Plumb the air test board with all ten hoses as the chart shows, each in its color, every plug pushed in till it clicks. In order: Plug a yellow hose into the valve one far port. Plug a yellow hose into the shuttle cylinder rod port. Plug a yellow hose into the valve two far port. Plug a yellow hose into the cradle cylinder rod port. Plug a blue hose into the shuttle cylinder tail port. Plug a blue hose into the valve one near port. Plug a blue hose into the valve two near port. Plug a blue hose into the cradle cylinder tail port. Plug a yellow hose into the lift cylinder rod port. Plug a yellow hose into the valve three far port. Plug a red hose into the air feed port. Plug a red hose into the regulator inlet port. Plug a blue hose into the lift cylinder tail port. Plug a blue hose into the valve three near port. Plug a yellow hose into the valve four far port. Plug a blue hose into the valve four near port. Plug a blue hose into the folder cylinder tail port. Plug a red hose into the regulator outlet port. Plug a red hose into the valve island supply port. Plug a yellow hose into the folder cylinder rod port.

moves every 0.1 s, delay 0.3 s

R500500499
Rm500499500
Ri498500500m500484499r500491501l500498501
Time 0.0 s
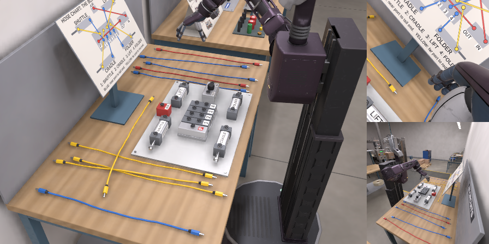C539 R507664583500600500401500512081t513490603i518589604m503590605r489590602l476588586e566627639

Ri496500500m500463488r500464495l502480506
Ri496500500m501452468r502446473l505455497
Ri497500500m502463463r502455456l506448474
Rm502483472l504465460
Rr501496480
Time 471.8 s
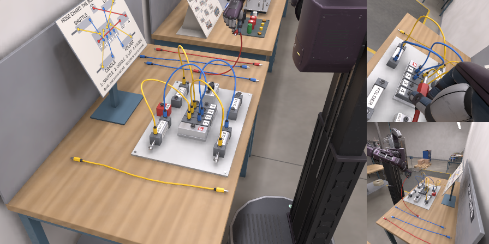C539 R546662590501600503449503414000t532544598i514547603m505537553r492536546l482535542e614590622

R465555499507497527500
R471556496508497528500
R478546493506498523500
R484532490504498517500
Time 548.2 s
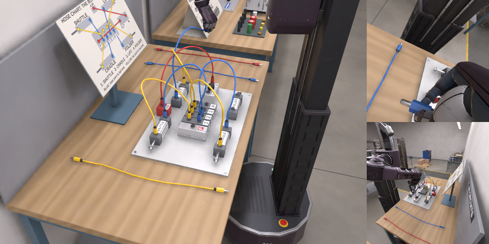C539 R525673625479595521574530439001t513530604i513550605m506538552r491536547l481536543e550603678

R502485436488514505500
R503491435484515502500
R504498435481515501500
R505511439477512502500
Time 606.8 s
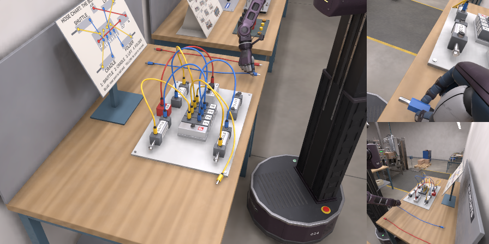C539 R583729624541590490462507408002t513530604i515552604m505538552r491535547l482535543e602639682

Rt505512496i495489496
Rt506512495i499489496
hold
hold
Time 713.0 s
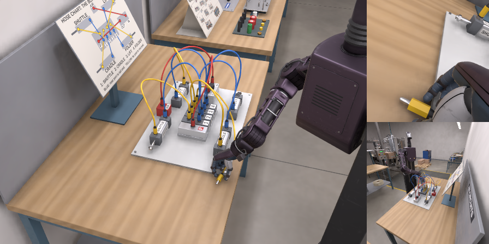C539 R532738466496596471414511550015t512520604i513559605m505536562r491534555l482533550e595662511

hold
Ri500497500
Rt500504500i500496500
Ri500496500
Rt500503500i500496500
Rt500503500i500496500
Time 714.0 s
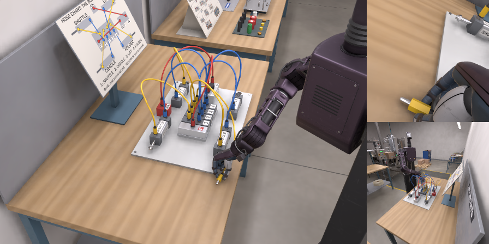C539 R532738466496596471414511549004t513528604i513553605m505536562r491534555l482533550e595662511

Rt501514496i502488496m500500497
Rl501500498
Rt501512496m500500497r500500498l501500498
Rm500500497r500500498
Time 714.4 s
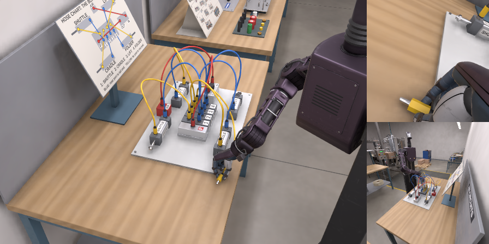C539 R532738466496596471414511549002t513529604i513551605m505536561r491534554l482533549e595662511

Rr500500498l500500498
Rm500500497r500500498l500500498
hold
Rt503520491i504480491m500500498r500501498l500501498
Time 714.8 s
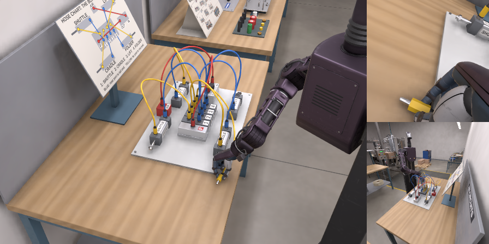C539 R532738466496596471414511550002t513529604i513551605m505537557r491534551l483533547e595662511

Rt504528486i506473485m500501498
Ri506472485r500501498
Rt504528486i506472485m500501498l500501499
R500497499r500501499
R500492499r500501499l500501499
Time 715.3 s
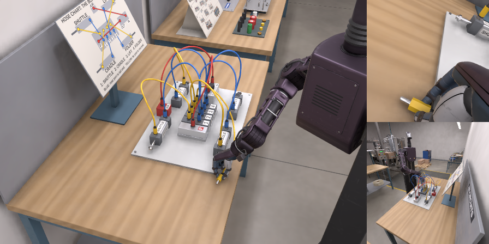C539 R532738466496596471414511549001t513530604i513550605m505537554r492535549l482534544e595662511

R500481499
R499470499e498486512
R499472499e497486511
R499485499e498492505
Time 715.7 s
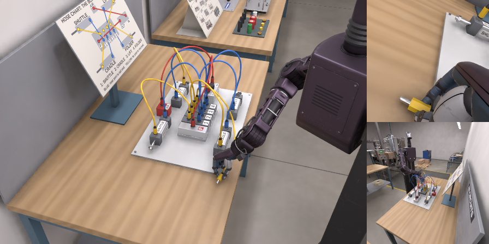C539 R532735466496596471414511549001t513530604i513550605m505538553r492536547l482535543e595660512

R500496499e499497501
hold
hold
hold
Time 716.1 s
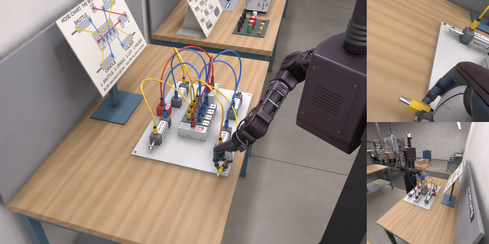C539 R532727466495596471414511550001t513530604i513550605m505538553r492536547l482535543e595657515

hold
R499500499
hold
R499500499
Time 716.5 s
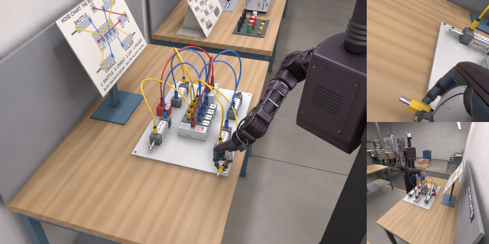C539 R532727466496596471414511550001t513530604i513550605m505538553r492536547l482535543e595656515

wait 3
R503491497502496501500
R507481496504492501500
R510475496507486502500
R511475497508480502500e497476515
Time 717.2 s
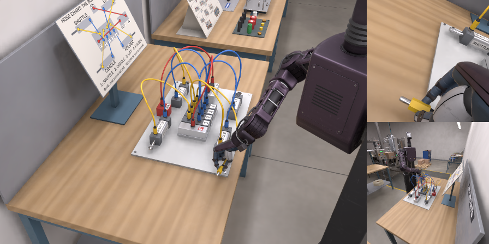C539 R532726465496596471413510548001t513530604i513550605m505538553r492536547l482535543e595656516

R512474499510475503500e495470517
R512473500512472503500e494466517
R514473501512470504500e496464516
R515475501512470503500
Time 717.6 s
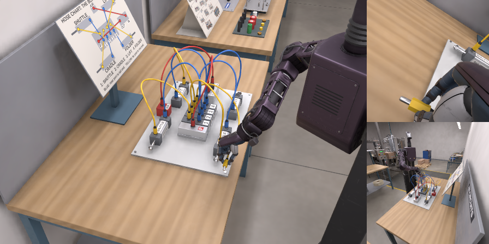C539 R537716465498598482403503525001t513530604i513550605m505538553r492536547l482535543e594647521

R517476502512470503500
R519477502512472503500
R520480503510476503500e513477511
R520482503508479502500e521485511
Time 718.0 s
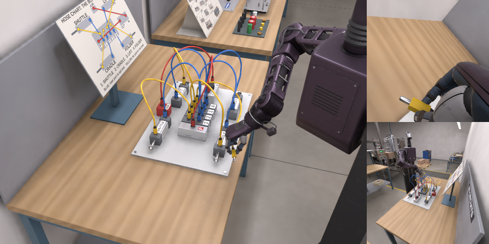C539 R543705466497600498401497483001t513530604i513550605m505538553r492536547l482535543e593633527

R519485503506485501500e521490509
R517488502504491501500e518493507
R510493501e512497504
Re505499502
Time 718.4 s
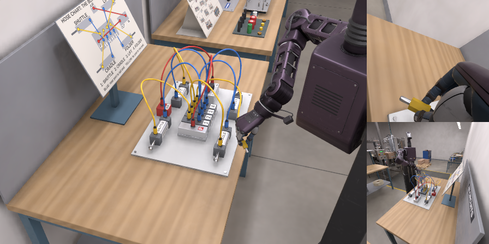C539 R551698468492599509411497455001t513530604i513550605m505538553r492536547l482535543e599626531

hold
R499500499500500499500
hold
hold
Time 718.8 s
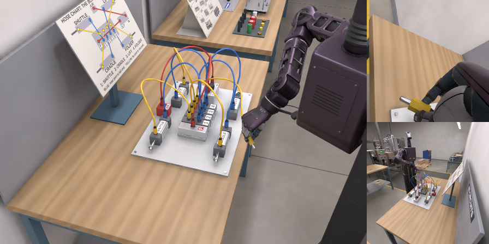C539 R554696469491599510412497452001t513530604i513550605m505538553r492536547l482535543e602625532

hold
B500499501
B500494505
B501488510
B502482515
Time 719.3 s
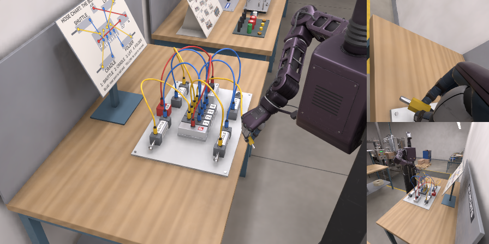C539 R554696469492599510412498452001t513530604i513550605m505538553r492536547l482535543e602624532

B502476519
B502470525
B503464530
B504459534
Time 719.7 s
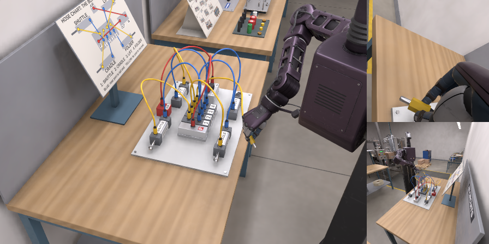C539 R556696471492599510414498449001t513530604i513550605m505538553r492536547l482535543e602624538

B505455537
B505450541
B506446544
B506444546
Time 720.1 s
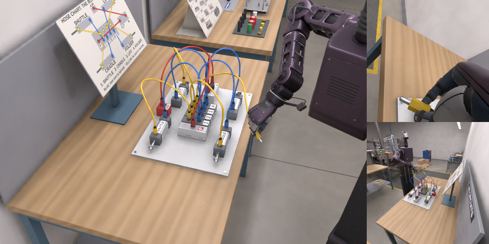C539 R562696478491599509419498442001t513530604i513550605m505538553r492536547l482535543e602624550

B507441549
B507438552
B507437552
B507437553
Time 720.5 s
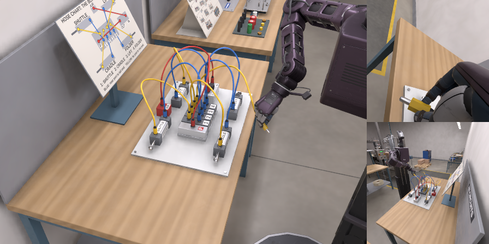C539 R570696490490599508427498431001t513530604i513550605m505538553r492536547l482535543e600624567

B507436553
B507436553
B507437552
B507439550
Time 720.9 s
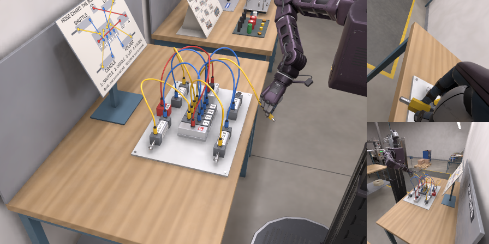C539 R576696505489599506439498421001t513530604i513550605m505538553r492536547l482535543e594624585

B507441549
B506444547
B505447544
B505452539
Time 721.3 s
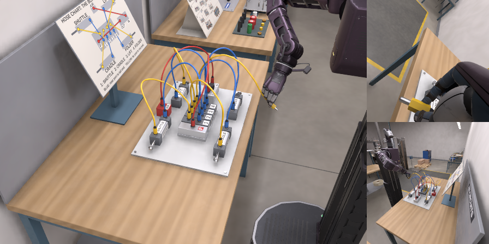C539 R581696521488599504452498413001t513530604i513550605m505538553r492536547l482535543e586625602

B505456536
B504461533
B503466529
B502472523
